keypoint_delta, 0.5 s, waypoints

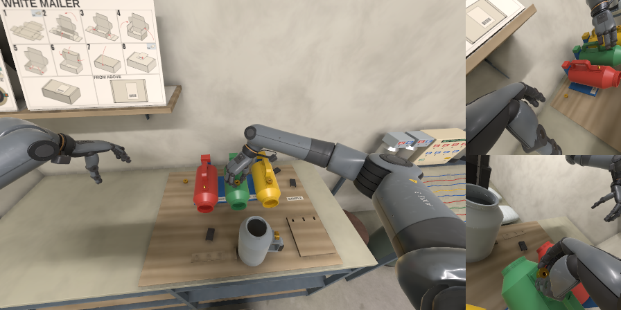R 20 528 426, 1 100 -1, -89 1 -45, 15, tips 16 31 122, 25 62 124, 6 64 124, -13 40 64. L -405 386 371, -1 100 0, -35 0 -94, 87, tips 17 5 123, 28 -98 125, 6 -99 125, -17 -99 121. Base. Head -5 41. Camera 723, 0 66 75, 100 0 0

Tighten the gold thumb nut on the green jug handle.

R501500500485500475510500522t506529488i499486495m500485494r500500495 L499500500499500495502500504t500501501i500500500m500500500r500500500 B500500500 E500500
